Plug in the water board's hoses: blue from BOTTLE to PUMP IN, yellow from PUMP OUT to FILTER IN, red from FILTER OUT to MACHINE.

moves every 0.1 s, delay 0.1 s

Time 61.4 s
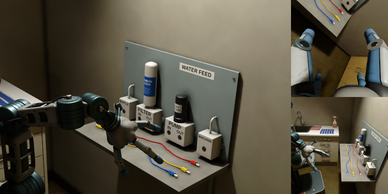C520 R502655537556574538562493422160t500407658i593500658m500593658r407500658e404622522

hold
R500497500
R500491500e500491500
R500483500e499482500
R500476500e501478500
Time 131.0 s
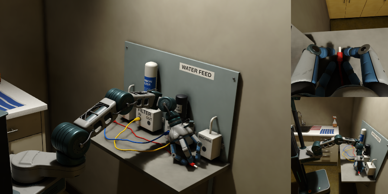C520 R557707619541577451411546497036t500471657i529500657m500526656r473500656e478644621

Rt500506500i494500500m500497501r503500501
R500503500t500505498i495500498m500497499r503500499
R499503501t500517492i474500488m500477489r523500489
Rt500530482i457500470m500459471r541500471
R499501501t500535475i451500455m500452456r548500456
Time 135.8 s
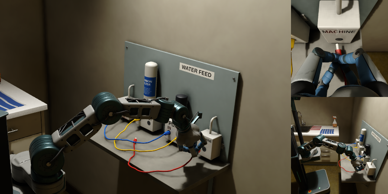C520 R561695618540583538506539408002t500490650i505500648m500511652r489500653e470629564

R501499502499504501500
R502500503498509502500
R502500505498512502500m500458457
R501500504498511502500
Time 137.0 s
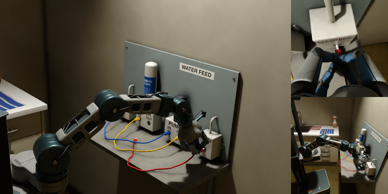C520 R564695621542586528489536407002t500490650i505500648m500511652r489500653e472629571

hold
R502500502501496499500
R504500504501493498500
R506500505502492498500t500526480i466500467
R507499507502492498500
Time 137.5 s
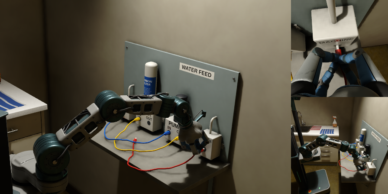C520 R565695621542585532495537407002t500490650i505500648m500511653r489500653e474630570

R506500507501494499500
hold
hold
R501501501500500500500
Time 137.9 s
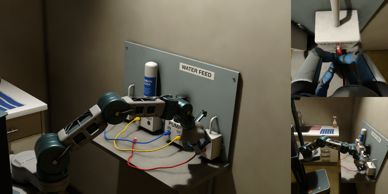C520 R566695622540585535501538407002t500490650i504500647m500511653r489500652e475631569

hold
hold
hold
Rr541500457
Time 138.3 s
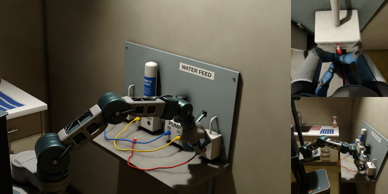C520 R566696622540585535501538407002t500490650i504500647m500511653r489500652e475631570

hold
R501500501
hold
R503500504
R504499506501500499500
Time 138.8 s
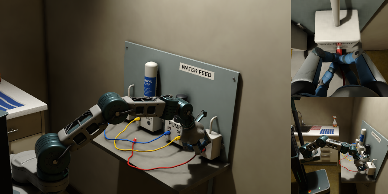C520 R566696622540585535501538407002t500490650i504500647m500511653r489500652e475631569

R506499508
R507499511501500498500
R510499513
R512499514
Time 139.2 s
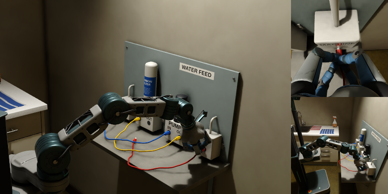C520 R566696622540585534500537407002t500490650i504500647m500511653r489500653e476631570

R511499513
hold
R505500506r542500457
R502500504
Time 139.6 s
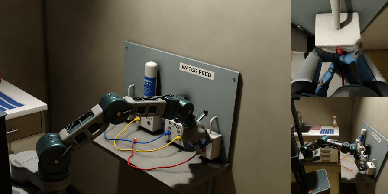C520 R567695623540585534500537407002t500490650i504500647m500511653r489500653e477631571

R499500501
R497500499
hold
R498500499
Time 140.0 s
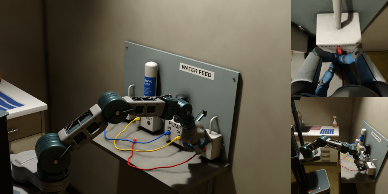C520 R566695623541584536501538408002t500490651i504500647m500511653r489500653e475630570

hold
hold
hold
hold
hold
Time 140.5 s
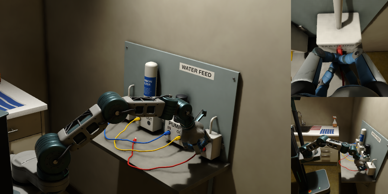C520 R566695623542584536502539408002t500490651i504500647m500511653r489500653e475630570

hold
R498499498
R498498498t500519486i474500477m500465468r534500468
R497496497t500502499i497500498m500488491r512500491
R494493495t500485506i520500509m500513503r487500503
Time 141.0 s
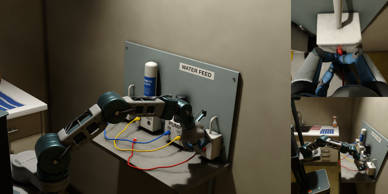C520 R566695623541584536502539408002t500490651i504500647m500511653r489500653e475630570

R485484491500499500500t500482507i524500510m500519505r481500505
R476476490500497500500t500485505r480500506
R461473501501493499500m500510503r488500504e470481486
R448475513501488499500i505500501r496500501e465480488
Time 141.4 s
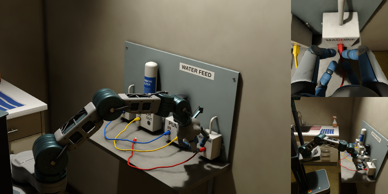C520 R559688620541583537505539408036t500472657i526500657m500528657r473500657e466623564

R442481523502485499500e465481491
R443488530502483499500e470486495
R443497533502482499500
R442503534503482499500
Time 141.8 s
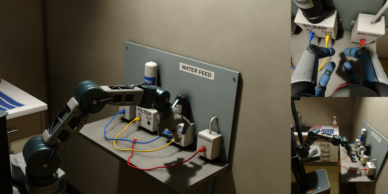C520 R534680631534581548526541412039t500471657i529500657m500529657r471500657e451616562

R443509534503482499500
R444513533503483499500
R447516531503484500500e486500505
R452516528503485500500
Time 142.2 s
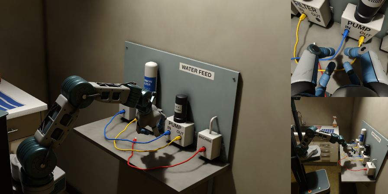C520 R509685645522578558548543424039t500471657i529500657m500529657r471500657e443614563

R462515522502488500500
R473511516501491500500
R486506509501495500500
R495502503
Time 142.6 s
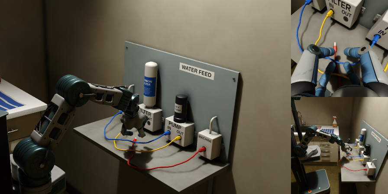C520 R495690654513577563559545433039t500471657i529500657m500529657r471500657e441614565

hold
hold
R501499500
hold
R501505507
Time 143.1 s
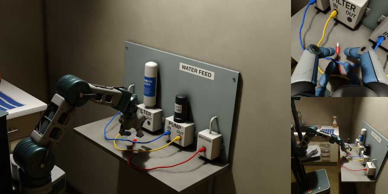C520 R494690654512576563560545434039t500471657i529500657m500529657r471500657e441614565

R503513518
R504523524500501501500
R503532522e512517519
R502532515500501500500
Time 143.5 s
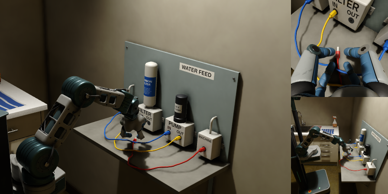C520 R495697662512577563559546434039t500471657i529500657m500529657r471500657e445617570

R501526507
R500517503
R500508500
hold
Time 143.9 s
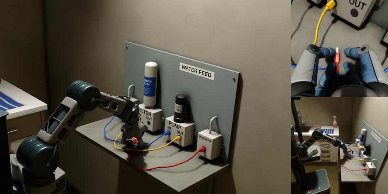C520 R495707665512576563559546433038t500471657i529500657m500528657r472500657e448622575

hold
R496501500
R493501501m500502501r498500501
R494502501
R497504500
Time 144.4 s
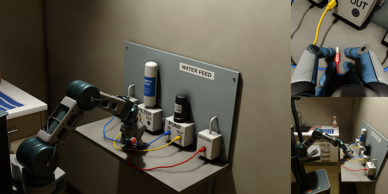C520 R494707665512576563559546433038t500471657i529500657m500528657r472500657e447622576

R499504500
Rr497500501
Rm500503501
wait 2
R497501500m500504501r496500501
R496498500
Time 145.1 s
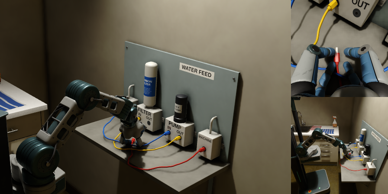C520 R494707665512576563559545433038t500471657i529500657m500528657r472500657e447622576

R494499500
R493501500r497500501
R495503500
R498505500
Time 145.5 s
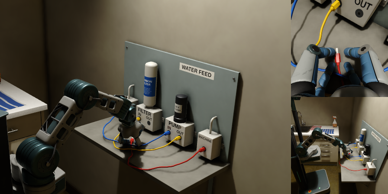C520 R492706665512576563559546433040t500471657i529500657m500530658r470500658e446621575

R499506499m500501501
hold
hold
hold
R499504498t500511500i489500500m500490501r510500501
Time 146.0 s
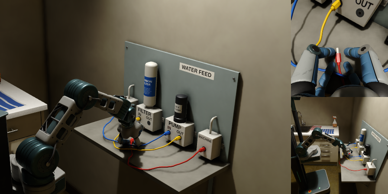C520 R492707665512576563559546434038t500471657i529500657m500528657r471500657e446621575

R499504497t500510496i485500494m500485494r514500494
R499504497t500524487i464500479m500464479r535500479
R500501497t500535475i451500458m500451457r549500458
R500500497t500531477i458500460m500457458r543500459
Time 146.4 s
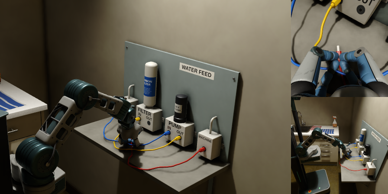C520 R491708664512577563559546433004t500489650i506500648m500513652r487500652e446621575

R500500498t500525482i466500467r543500459
R500501499i468500469
R499501499m500456456
R499501499t500525481i468500468r540500460
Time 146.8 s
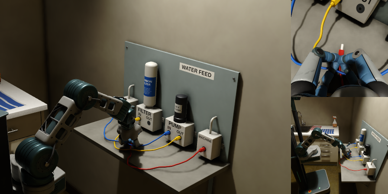C520 R491708663512577563559546433004t500490650i504500647m500513653r490500651e446621575

Rm500456456
hold
hold
R502491504500504500500
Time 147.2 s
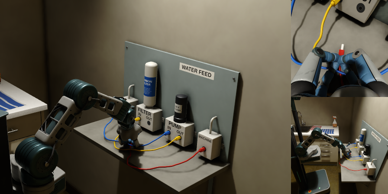C520 R491708663512577563559546433004t500490650i504500647m500513653r490500651e446621574

R503481508499509500500t500522485i472500474m500460463r536500467
R504476515498515500500t500523483i469500471m500458459r538500463
R506478521497521501500t500525482i468500469m500456457r539500461e486496514
R507482524496524502500t500525481i467500468m500456456r540500460
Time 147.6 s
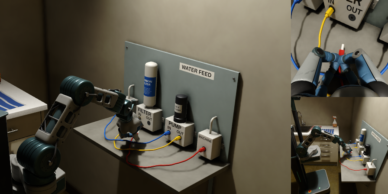C520 R493701667522578559547545424005t500489650i504500647m500513653r490500651e443618576

R507487523495525502500
R508491523496523502500i467500467m500456455
R508494522497520502500t500526480
R509497519497514501500
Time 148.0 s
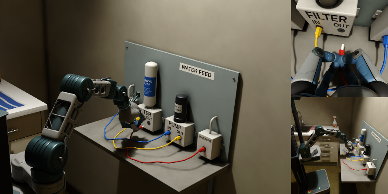C520 R497695678537583542514540410004t500490650i504500648m500513654r490500652e441620589

R510500515498509500500
R507501509
R502500503500501500500
hold
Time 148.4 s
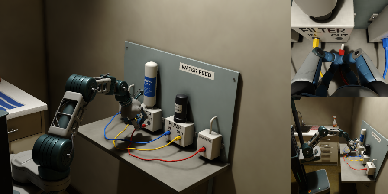C520 R500695682540584538506539408004t500490650i504500648m500513654r490500652e443622595

hold
hold
hold
R501500502500496500500
R502500504500491500500
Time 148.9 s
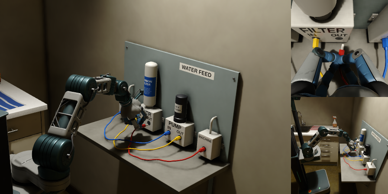C520 R500695682539583539508539408004t500490650i504500648m500513654r490500652e443622595

R503499504500489501500
R503499504500489501500
R503500505500493500500
R504500505
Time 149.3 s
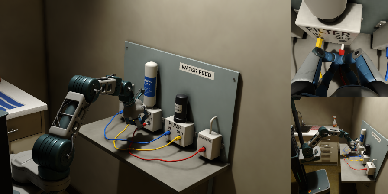C520 R501695684533584543520539410004t500490650i504500648m500513654r490500652e446622594

R503500504
R504500502
R504500502
R503500503
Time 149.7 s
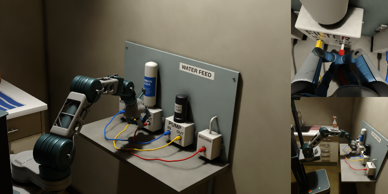C520 R502695686533584544521539410004t500490650i504500648m500513654r490500652e448623595

hold
hold
hold
hold
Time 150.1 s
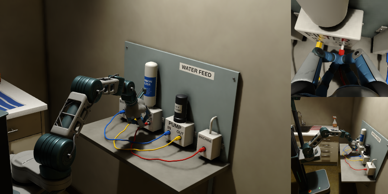C520 R503695686533584544521539410004t500490650i504500647m500513654r490500652e448623596

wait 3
R503500502500503500500
R505500504500506500500e500506507
R506500506501508500500r540500459
R507499506501507499500
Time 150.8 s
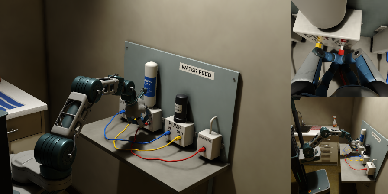C520 R504695687535584542516539409004t500490650i504500647m500513654r490500652e448625598

R508499506500505499500
R510499507
R512499509
R513499510
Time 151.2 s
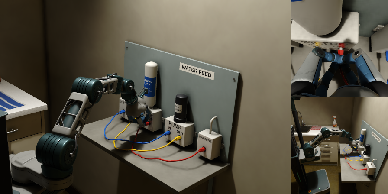C520 R505696688537584539511538408004t500489650i504500647m500513653r490500652e449626601

R511500508
R510501507
R507501505
R504501502
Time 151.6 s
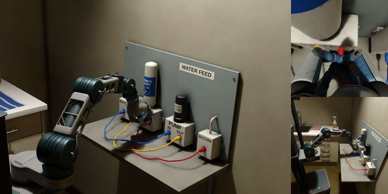C520 R506695689536585538511537408005t500489650i504500647m500513654r490500652e450626602

R501501499
R499501497
R498501497
hold
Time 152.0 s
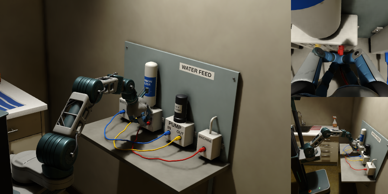C520 R506695689538584540511539408004t500489650i504500647m500513654r490500652e448625600

Rm500457456
Rt500524483i469500471m500460461r537500464
Rt500492507i512500510m500510505r488500506
R500500500
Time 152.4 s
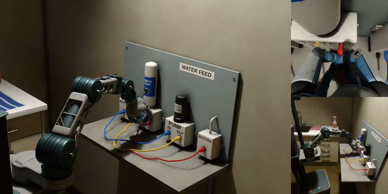C520 R505695688538584540511539408002t500489650i504500648m500511653r491500651e448625600

R498500499t500494505
Rt500501502i503500504
Rt500503501i498500502
Rt500504500i496500500
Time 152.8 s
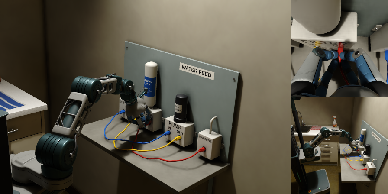C520 R504695687538583540511539408017t500484657i514500657m500520657r480500657e447625599

Rt500505500i499500500
Rt500505500
Rt500505500
Rt500506499
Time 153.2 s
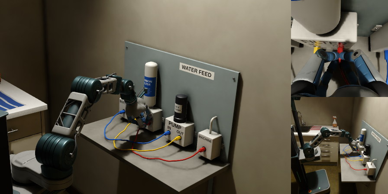C520 R504695687538583540511539408012t500489658i513500658m500520657r480500657e447625599

R499501500t500506497i491500496m500492497r507500497
hold
Rt500501500i499500500m500499501r501500501
Rm500499502r500500502
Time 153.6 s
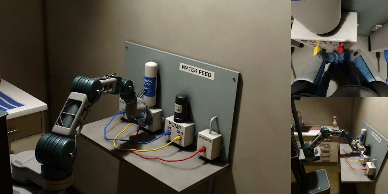C520 R504695687538583540511539409005t500490658i513500658m500515656r484500656e447625599

Rm500499502r501500502
R501502501t500501499m500497501r503500501
R504502504i499500499m500496500r504500500
R506501506m500501500r505500500
R507501507r505500500
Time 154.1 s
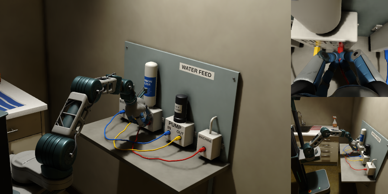C520 R504695687538584540511539408004t500490658i513500658m500514658r485500658e448625600

R507502508t500506497i492500496m500492496r508500496
R508502508t500507497i490500496m500489496r509500495
R508502508t500506497i491500496
hold
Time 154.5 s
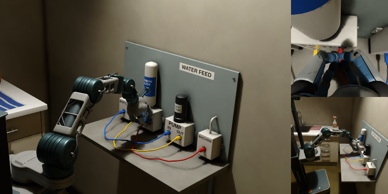C520 R506695689537584539511538408006t500491658i512500657m500516658r485500658e450626602

Rm500489495
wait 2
R503502503
R499502500
R495502496
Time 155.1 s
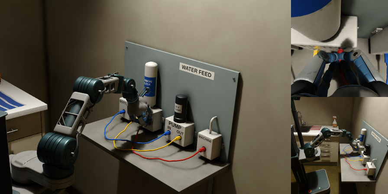C520 R506695689537584539510538408006t500491658i511500657m500516658r486500658e449626602

R491502493
R488502490
R488502490e491498490
R489501491
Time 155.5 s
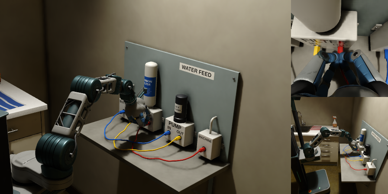C520 R503695686538583540511539408001t500491657i512500658m500511656r488500657e447624598

R490500491t500505500i495500500m500498501r504500500
R493500495
R498500498t500506499i494500499m500497501r505500500
Rt500507498i491500498m500495500r508500499
